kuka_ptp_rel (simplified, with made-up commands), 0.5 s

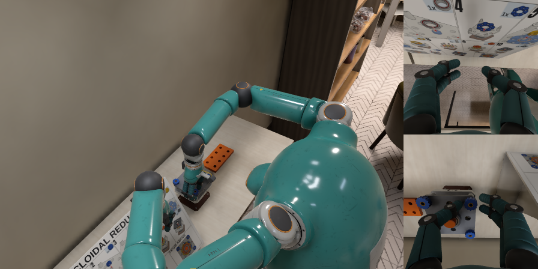R joints 98 21 -75 96 88 -88 1, 366 83 127, 0 0 -100, -7 100 0, 30, tips 0 -24 146, 12 23 147, -12 23 147. L joints 125 103 -110 134 -74 79 -40, 313 322 218, -1 -1 -100, -1 -100 1, 39, tips 0 29 145, 12 -27 147, -12 -27 147. Torso joints 472. Base. Camera -83 642 1082, 43 -59 -69, -82 -58 -2

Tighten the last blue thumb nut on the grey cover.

R: PTP_REL {A1 0.43, A2 0.02, A3 -0.43, A4 -0.43, A5 0.62, A6 0.58, A7 -59.41}
R: GRIP(30.6)
L: GRIP(39.1)
